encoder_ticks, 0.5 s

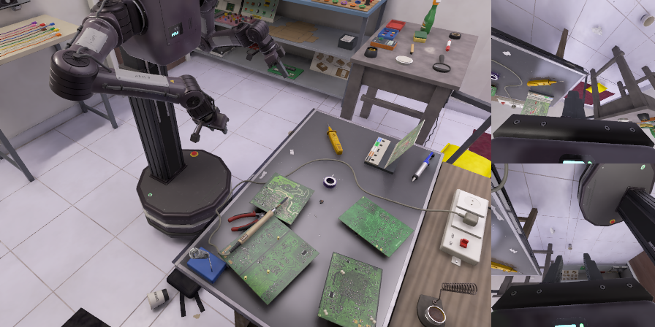R joints 90 62 -118 122 -42 9 47, 347 -108 137, -9 55 -83, -99 -17 0, 40. L joints -22 20 0 140 4 -86 30, 418 284 198, 54 20 -82, -36 93 0, 0. Torso joints 682. Base. Camera 906 -835 847, -37 61 -70, 85 52 0
3075,2752,709,3439,1575,2151,2578,40,1794,2278,2044,3639,2095,1070,2392,0,682,0,0,2048

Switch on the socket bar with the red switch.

3074,2749,709,3433,1576,2155,2577,40,1800,2279,2041,3633,2095,1069,2393,1,682,30,-3,2029
